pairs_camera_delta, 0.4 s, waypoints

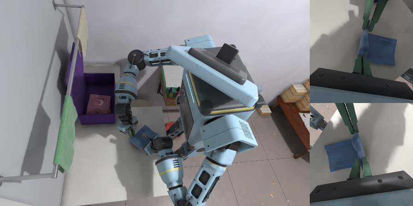R -136 201 1125, 19 79 58, -64 55 -54, 9. L -60 259 1098, -50 26 82, 62 -55 55, 2. Base. Camera 1139, 13 -55 -82

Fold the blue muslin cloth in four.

R: position x=+14 y=-16 z=+5 rotation rx=-1.2 ry=-0.9 rz=+0.0 grip=-2 | L: position x=+15 y=-17 z=+5 rotation rx=-1.3 ry=-0.8 rz=+0.3 grip=+1 | base forward=+0 left=+0 turn_left=+0.0
